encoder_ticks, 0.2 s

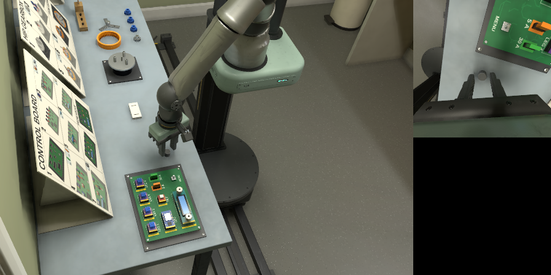R joints 23 40 -33 117 38 35 74, 325 -349 29, 0 0 -100, 38 -93 0, 32. Torso joints 529. Base. Camera 1128 -618 1087, -59 29 -76, 31 94 11
2315,2500,1667,3378,2482,2444,2895,32,529,0,0,2048

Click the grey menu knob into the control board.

2324,2511,1679,3378,2493,2431,2885,32,529,0,0,2048
